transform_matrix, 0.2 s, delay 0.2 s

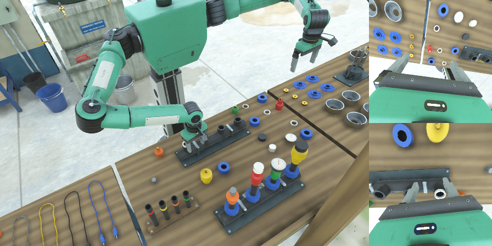R 476 -125 117, 1 0 -100, 13 -99 0, 66. L 489 454 321, 0 0 -100, 0 -100 0, 110. Base. Camera 1093 -415 983, -64 26 -72, 48 87 -11
right matrix: 0.991 0.134 0.006 0.476 0.134 -0.991 -0.002 -0.125 0.005 0.003 -1.000 0.117; gripper: 0.066
left matrix: 1.000 0.000 -0.001 0.489 0.000 -1.000 -0.002 0.454 -0.001 0.002 -1.000 0.321; gripper: 0.110
base: 0.000 0.000 0.000

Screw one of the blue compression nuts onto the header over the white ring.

right matrix: 0.896 0.444 0.009 0.570 0.444 -0.896 -0.005 -0.064 0.006 0.009 -1.000 0.082; gripper: 0.073
left matrix: 1.000 0.000 -0.002 0.490 0.000 -1.000 -0.003 0.454 -0.002 0.003 -1.000 0.320
